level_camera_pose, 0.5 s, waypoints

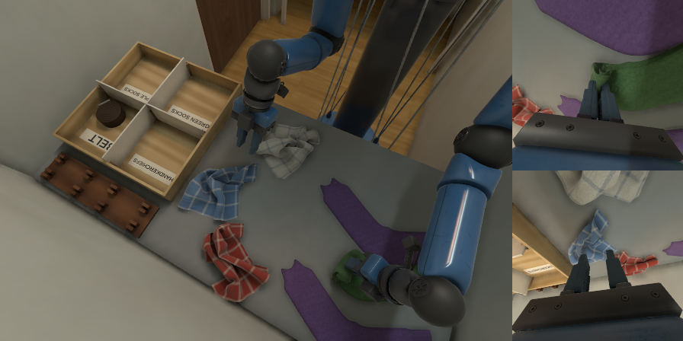R -47 585 309, -23 91 -34, 82 0 -57, 30. L 211 679 17, -26 93 25, 68 36 -64, 9. Base. Camera 731, -4 93 37, 100 4 0
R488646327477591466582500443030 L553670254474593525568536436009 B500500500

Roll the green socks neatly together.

L555672251457580541558560444005
